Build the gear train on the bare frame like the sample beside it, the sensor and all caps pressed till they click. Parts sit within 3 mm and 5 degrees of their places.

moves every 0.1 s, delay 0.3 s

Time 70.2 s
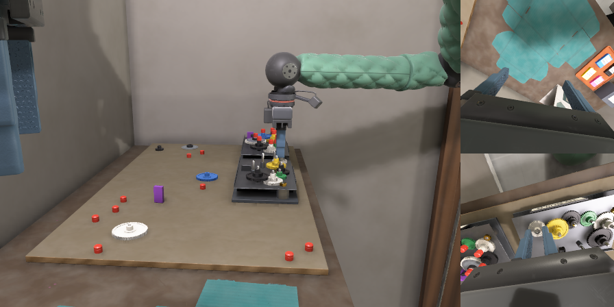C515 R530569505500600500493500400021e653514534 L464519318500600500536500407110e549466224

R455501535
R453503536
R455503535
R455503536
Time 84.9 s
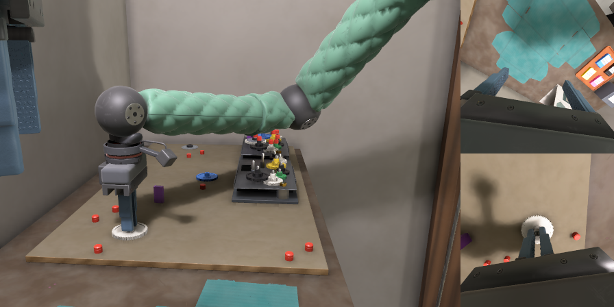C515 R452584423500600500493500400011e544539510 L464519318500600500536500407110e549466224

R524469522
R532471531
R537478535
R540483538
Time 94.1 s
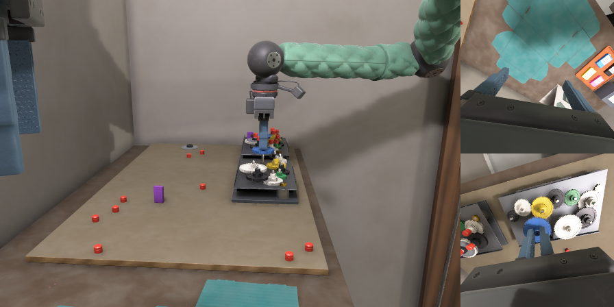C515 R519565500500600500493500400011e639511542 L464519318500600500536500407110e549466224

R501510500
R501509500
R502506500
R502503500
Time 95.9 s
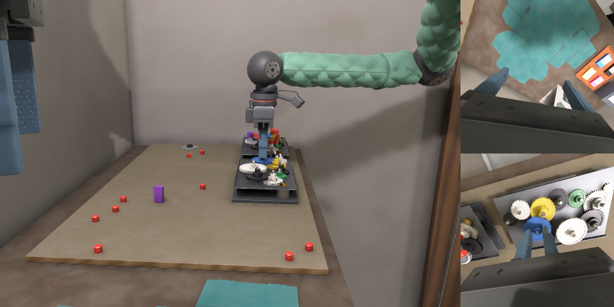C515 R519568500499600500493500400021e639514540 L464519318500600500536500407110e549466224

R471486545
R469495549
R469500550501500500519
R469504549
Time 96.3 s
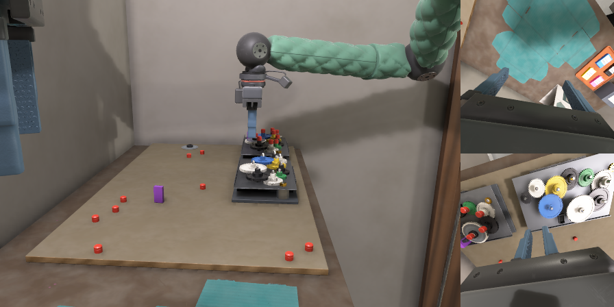C515 R509559515500600499493499400021e632511545 L464519318500600500536500407110e549466224

R469505548
R469506548e467492511
R470507547e466491510
R469507549e464491510
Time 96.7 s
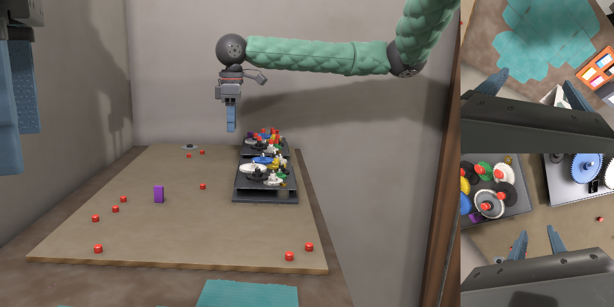C515 R495561535500600499493499400040e621508549 L464519318500600500536499407110e549466224

R469507549e462491509
R469507549e460491508
R470508547e459490506
R471510546e458490505
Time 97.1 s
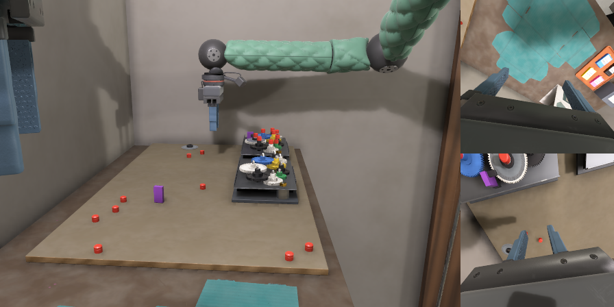C515 R482564555500600499493499400040e609505552 L464519318500600500536499407110e549466224

R471511545
R476512539
R481513531
R489512519
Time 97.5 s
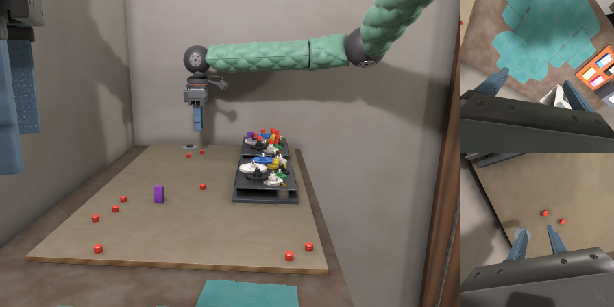C515 R469569574500600499493499400040e594501554 L464519318500600500536499407110e549466224

R495509508
R500505502
hold
hold
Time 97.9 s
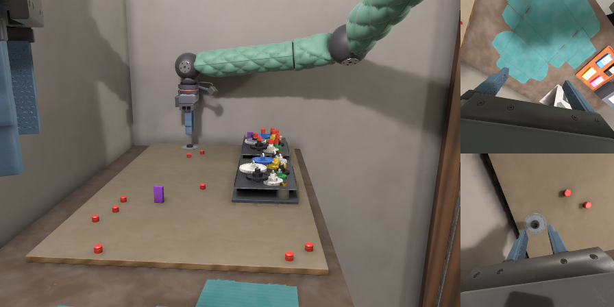C515 R462574584500600500493500400040e585500554 L464519318500600500536499407110e549466224

hold
R501507500
R500514501
R501520501
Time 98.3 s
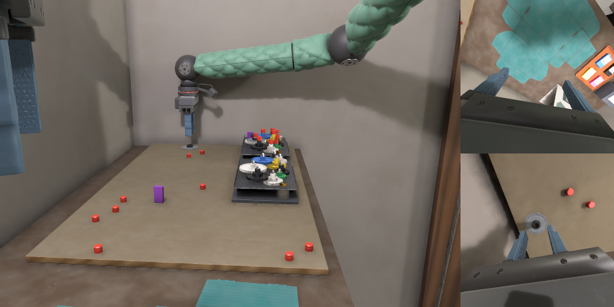C515 R463575584500600500493500400040e585500554 L464519318500600500536500407110e549466224

R501518501
R502515500
R501507500
R501502499
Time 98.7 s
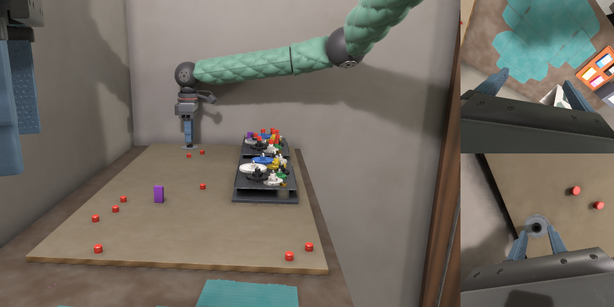C515 R462583585500600500493500400040e583503552 L464519318500600500536499407110e549466224

hold
R501498499
R502498499500500500460
hold
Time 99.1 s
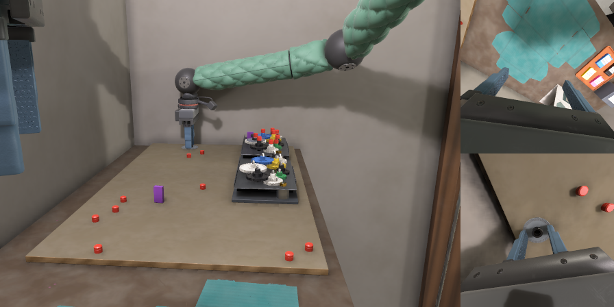C515 R462585585500600500493500400040e583504552 L464519318500600500536500407110e549466224

hold
R501498499
hold
hold
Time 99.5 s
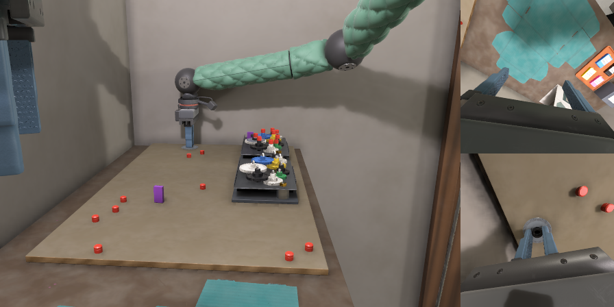C515 R462585585500600500493500400020e583504552 L464519318500600500536500407110e549466224

R502489498
R504480494
R510472481e511492505
R517469467
R523473457
R526480450
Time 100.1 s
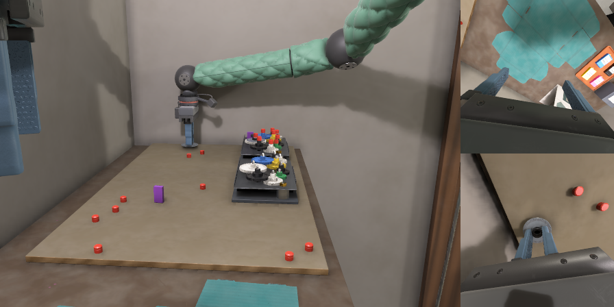C515 R463581583500600500493500400020e587502553 L464519318500600500536499407110e549466224

R526488448
R525492447
R526495446e520508495
R527496446e520507495
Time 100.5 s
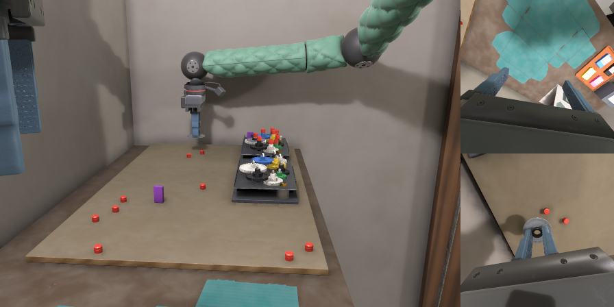C515 R472571565499600501493501400020e600504553 L464519318500600500536500407110e549466224

R527496447e517507495
R526496447e515508494
R526496447e513508494
R527496447e512508494
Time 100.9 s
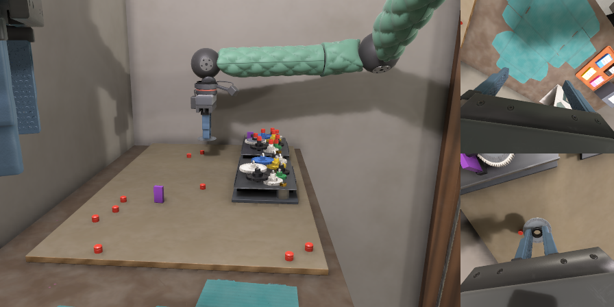C515 R482569544500600501493501400020e611507551 L464519318500600500536500407110e549466224

R526496447e510508494
R526496446e508508494
R526496446e506507495
R526496448
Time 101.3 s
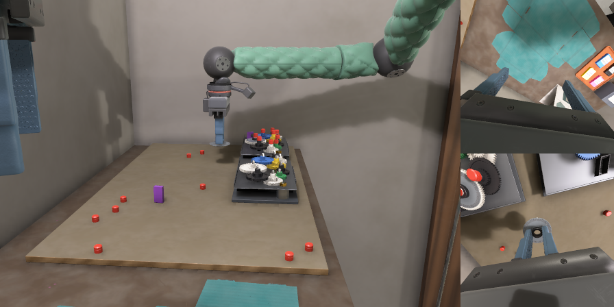C515 R493568522500600501493500400020e618510548 L464519318500600500536500407110e549466224

R526496449
R524496452
R520496459
R517497467
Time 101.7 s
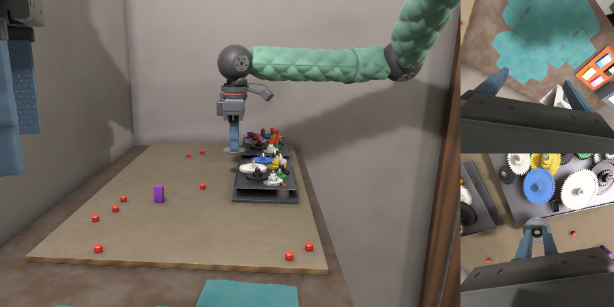C515 R504567501500600500493500400020e623513546 L464519318500600500536500407110e549466224

R512498478
R507498486
R504498493
hold
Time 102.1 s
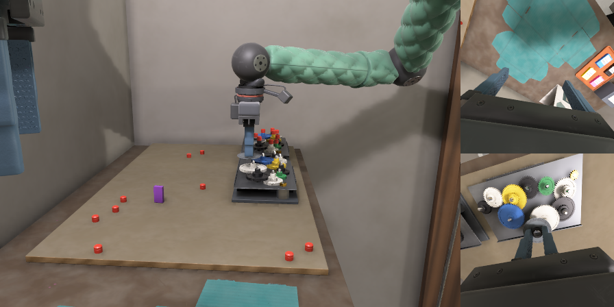C515 R511566485500600500493500400020e623515544 L464519318500600500536500407110e549466224

hold
hold
R502501500501500507500
R503504500501500514500
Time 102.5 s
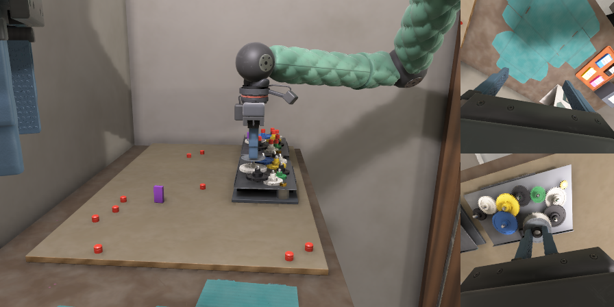C515 R512566483500600500493500400020e623516543 L464519318500600500536500407110e549466224

R504505499501500518500
R503504499501500517500
R502504499501500511500
R501503500
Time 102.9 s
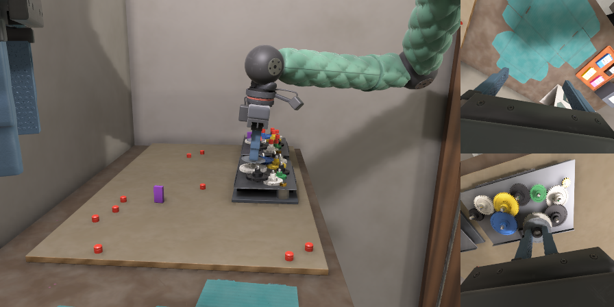C515 R513567483484599501493500400020e634517540 L464519318500600500536500407110e549466224

R499502500
hold
R499499500
R500499500
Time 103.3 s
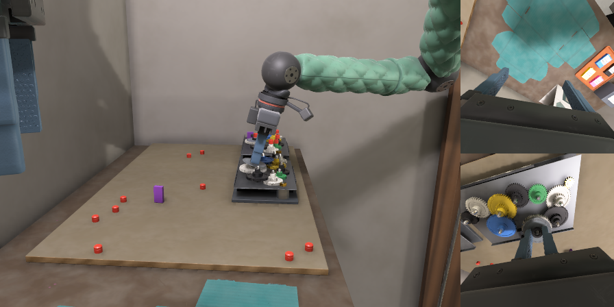C515 R513569483475597501493500400020e641519536 L464519318500600500536500407110e549466224

R500499500500500499500
R499500500500500498500
R499500499500500492500
R500501500499500486500
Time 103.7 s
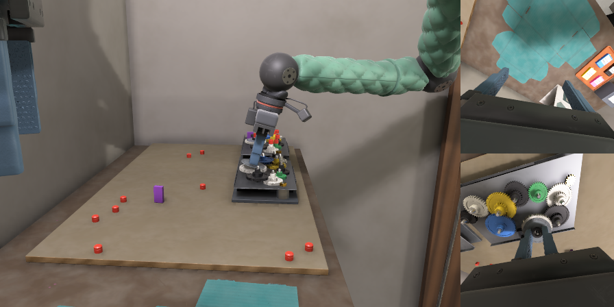C515 R513570483476597501493500400020e640519537 L464519318500600500536500407110e549466224

R500500500499500484500
R501500500499500487500
R502501499500500492500
R502502499
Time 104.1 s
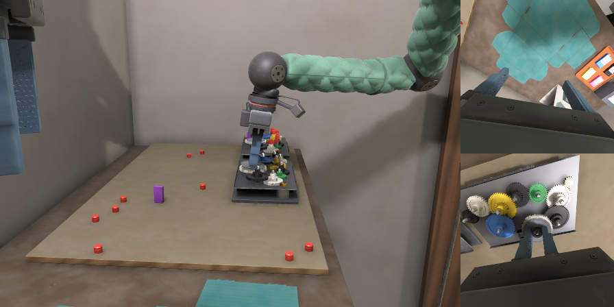C515 R512570483493600500493500400020e629518541 L464519318500600500536499407110e548466225

hold
hold
R502499500
hold
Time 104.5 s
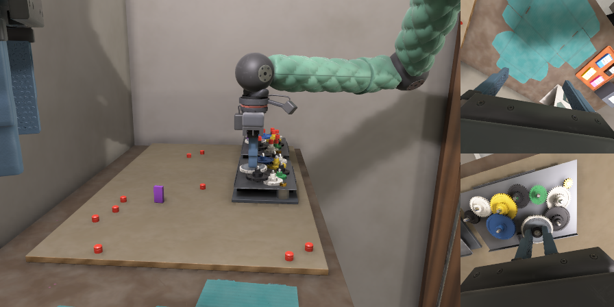C515 R512571483500600500493500400020e624518542 L464519318500600500536500407110e549466224

hold
hold
R501499499500500500510
hold
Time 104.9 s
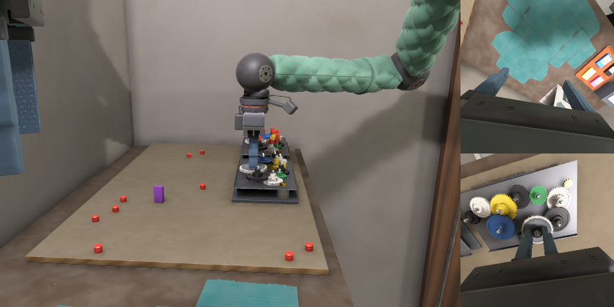C515 R512571483500600500493500400020e624518542 L464519318500600500536500407110e549466224

hold
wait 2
R501496500e494498503
R500493499e492498504
R496489498500496500500
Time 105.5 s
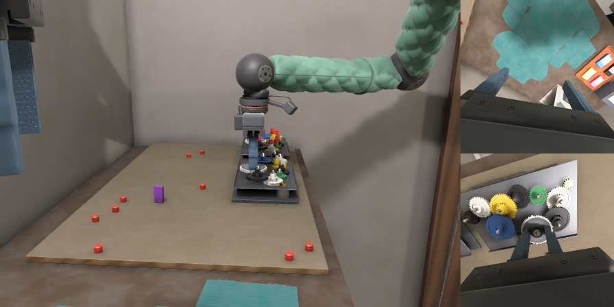C515 R512572483500600500493500400030e624518542 L464519318500600500536500407110e549466224

R491487495500492500500
R483490493500487500500
R477494490500483500500
R473497489500481501500
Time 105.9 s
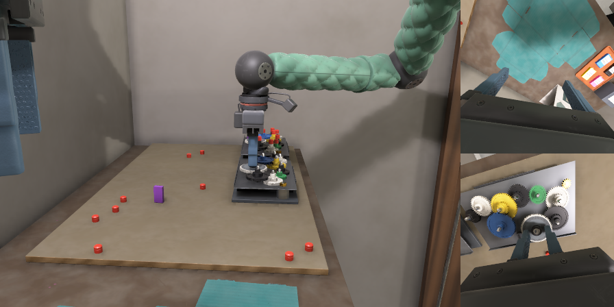C515 R511569482500600500497500400030e620516544 L464519318500600500536500407110e549466224

R473498488500481501500
R473499488500481500500
R473499488500481500510
R474500488500481500500
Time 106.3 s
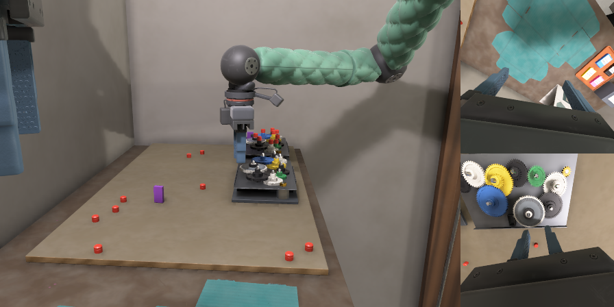C515 R501567478499600500521500402030e605511549 L464519318500600500536499407110e549466224

R473499488500481500500
R472499488500481500500
R473499489500481501500
R473500489500481501500
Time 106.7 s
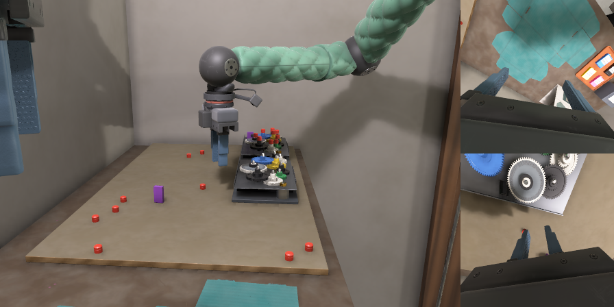C515 R490568473500600500547500411040e587505551 L464519318500600500536499407110e549466224

R473499488499481500500
R473499488499481500500
R474499489500481500500
R477499490500481501500
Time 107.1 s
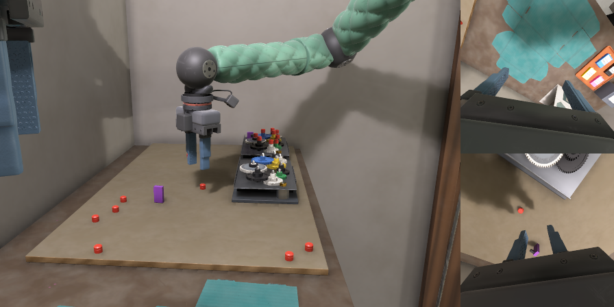C515 R476568468500600500571500430040e570500551 L464519318500600500536499407110e549466224

R479499491500481501500
R483499493500481500500
R485498493500481500500
R489499494500481500500
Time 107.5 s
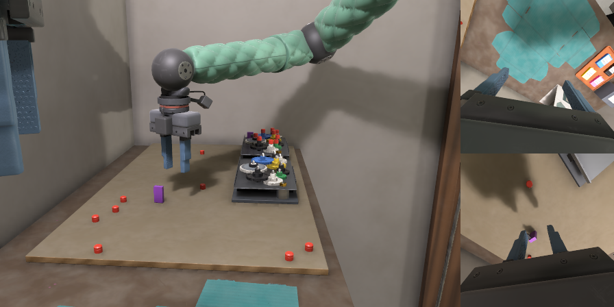C515 R467569464500600500586500449040e559499549 L464519318500600500536499407110e549466224

R492499495500482501500
R495498497500487501500
R498498499500492500500
hold
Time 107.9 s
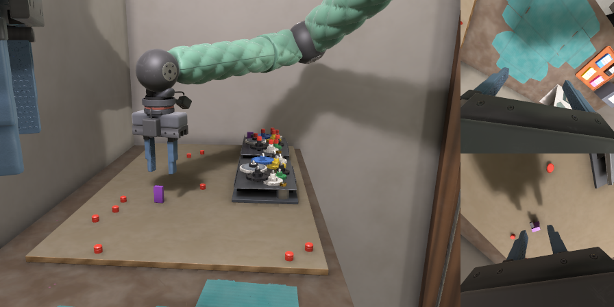C515 R460569461500600500597500475040e552498546 L464519318500600500536499407110e549466224

hold
R501498499
hold
hold
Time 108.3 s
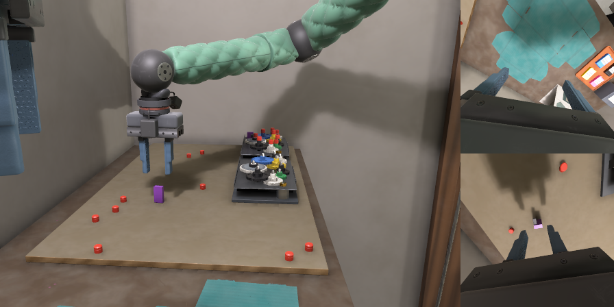C515 R459569461500600500599500485040e551498546 L464519318500600500536500407110e549466224

R502499500500497500500
R502499500500494500500
R502498500500489501500
R502498500500484501500
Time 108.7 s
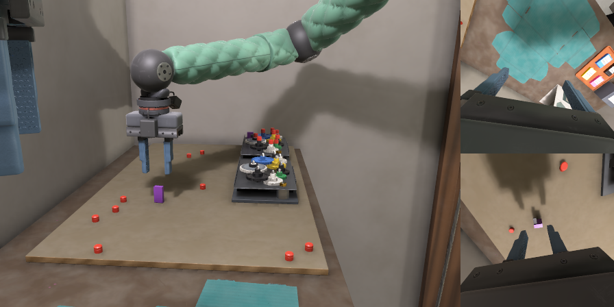C515 R459569460500600500599500485040e551498546 L464519318500600500536500407110e549466224

R502498500500481500500
R501498499500480500500e494503496
R501498499500480500500
R502499499500481500500
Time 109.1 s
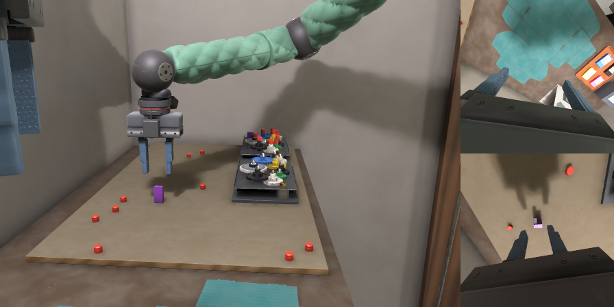C515 R459569461499600500600501503040e550494547 L464519318500600500536500407110e549466224

R502498500500481500500
R502498500500481500500
R502498499500483500500
R502498499500487500500
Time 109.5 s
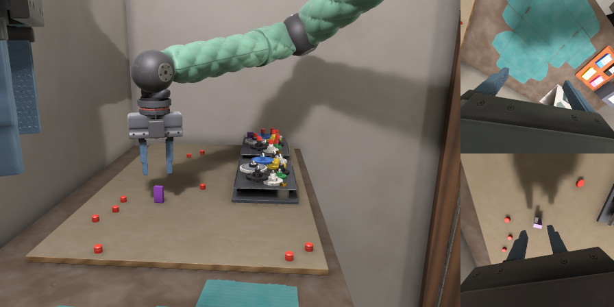C515 R459570460500600500595500531040e549492548 L464519318500600500536500407110e549466224

R501498500500493500500
R501498500
hold
R502498500500500501500
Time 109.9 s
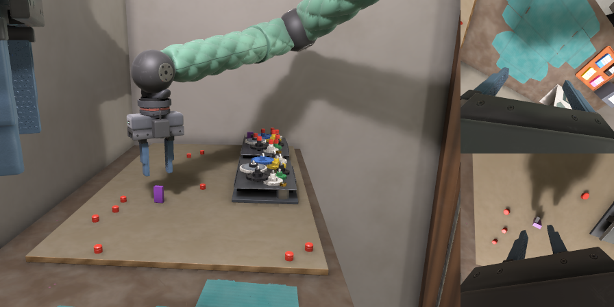C515 R459569460500600500586500551040e548490548 L464519318500600500536500407110e549466224

hold
hold
R501498500500501500500
R501498500500503500500
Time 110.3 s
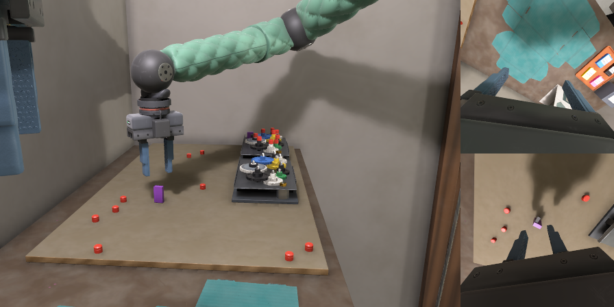C515 R459569460499600500585501552040e548489548 L464519318500600500536500407110e549466224

R501498500500509500500
R502498500500515500500
R502498500500518500500
R501498499500518500500
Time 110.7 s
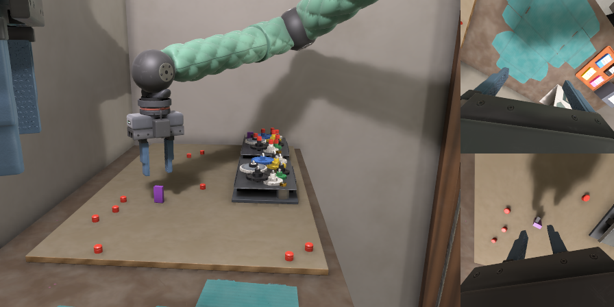C515 R459569460499600500587501549040e548490548 L464519318500600500536500407110e549466224

R501499499500518500500e502520492
R502499499500518500500
R502498500500518500500
R501498500500518500500
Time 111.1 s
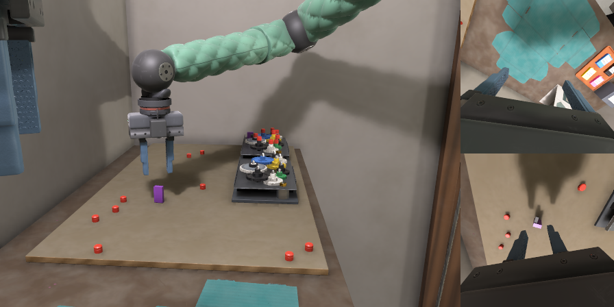C515 R459569460500600500596500526040e549493547 L464519318500600500536500407110e549466224

R501499500500518500500
R502498500500518500500
R502498500501515500500
R502498500501512500500
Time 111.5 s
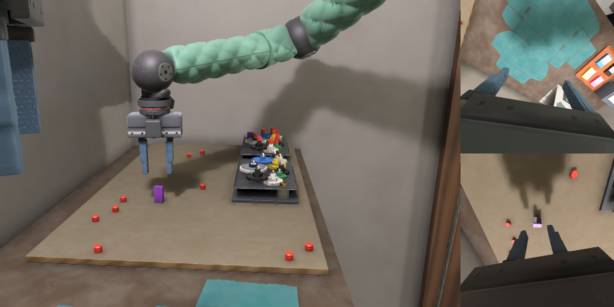C515 R459569460500600499600500497040e551497546 L464519318500600500536500407110e549466224

R501498499500507501500
hold
hold
R501498500500500500500
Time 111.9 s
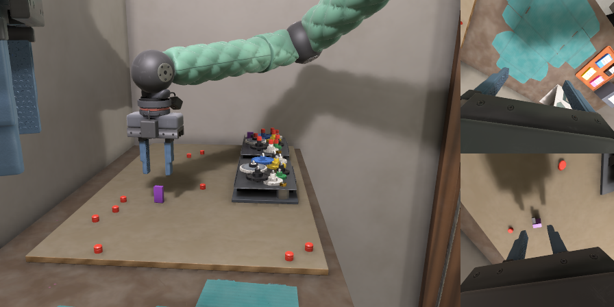C515 R459569460500600500598500480040e552499546 L464519318500600500536500407110e549466224

R501498500500499500500
R501500500500492500500
R501503500500485500500
R501507500500481500500
R502510500500481500500
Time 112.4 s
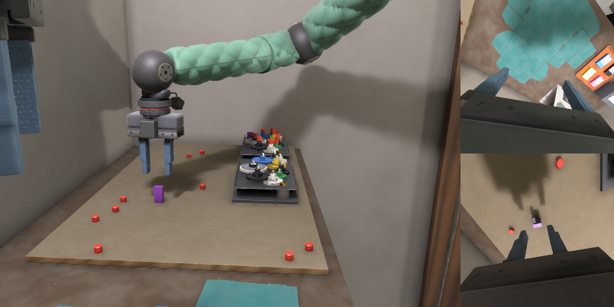C515 R459569460499600500598500481040e552499546 L464519318500600500536500407110e549466224

R502511500500481500500
R501511500500481500500
R501509500500483501500e496509494
R501507500500487501500
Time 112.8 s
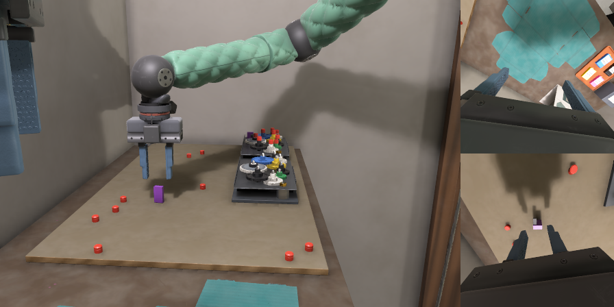C515 R459573460500600500600500507040e550497546 L464519318500600500536500407110e549466224

R502506500500493500500
R501504500
hold
R502501500
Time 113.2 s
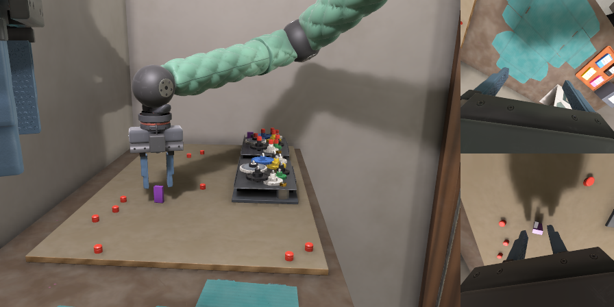C515 R459578460499600500596501529040e550498546 L464519318500600500536500407110e549466224

hold
R502499500500500500460
hold
hold
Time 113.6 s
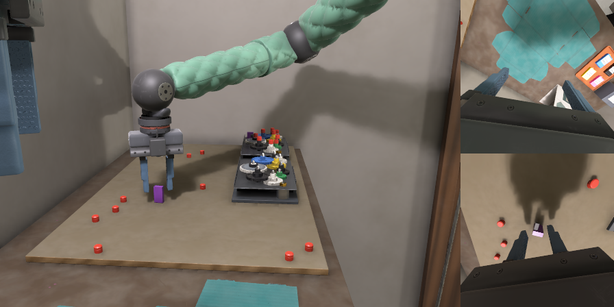C515 R459579460500600500596500529040e550498545 L464519318500600500536500407110e549466224

hold
hold
hold
hold
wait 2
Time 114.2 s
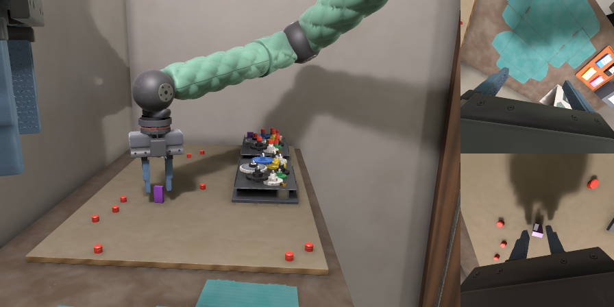C515 R459579460500600500596500529021e550498545 L464519318500600500536500407110e549466224

hold
R503491501
R506483503
R515476510501503501500
R525474516500505500500
R526479516500505500500
